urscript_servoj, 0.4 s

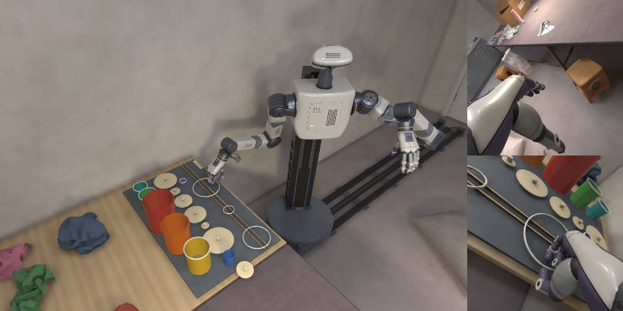R joints -27 -3 65 126 25 -72 0, 166 -555 18, 0 0 -100, 58 -82 0, 6, tips 17 32 107, 18 62 108, 6 44 74, -10 40 66, -21 39 60. L joints 55 53 -23 135 64 -113 53, 441 251 342, 0 0 -100, -100 0 0, 96, tips 15 12 123, 21 -106 124, 4 -106 125, -13 -107 122, -28 -104 102. Torso joints 680. Base. Camera 1499 -494 1253, -78 2 -62, 4 100 -2
servoj([-0.4776, -0.0607, 1.1410, 2.2012, 0.4302, -1.2565, 0.0059]) # right
rq_move(239) # right
set_thumb([0.017, 0.032, 0.107]) # right
set_index([0.018, 0.062, 0.108]) # right
set_middle([0.006, 0.044, 0.074]) # right
set_ring([-0.010, 0.040, 0.066]) # right
set_little([-0.021, 0.039, 0.060]) # right
servoj([0.9651, 0.9297, -0.4063, 2.3593, 1.1093, -1.9760, 0.9269]) # left
rq_move(0) # left
set_thumb([0.015, 0.012, 0.123]) # left
set_index([0.021, -0.106, 0.124]) # left
set_middle([0.004, -0.106, 0.125]) # left
set_ring([-0.013, -0.107, 0.122]) # left
set_little([-0.028, -0.104, 0.102]) # left
set_torso([0.680])
set_base([0.000, 0.000, 0.0000])

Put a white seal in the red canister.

servoj([-0.4997, -0.0528, 1.1176, 2.1940, 0.4282, -1.2338, 0.0310]) # right
rq_move(255) # right
set_thumb([0.017, 0.037, 0.107]) # right
set_index([0.018, 0.057, 0.108]) # right
set_base([0.000, 0.000, 0.0003])
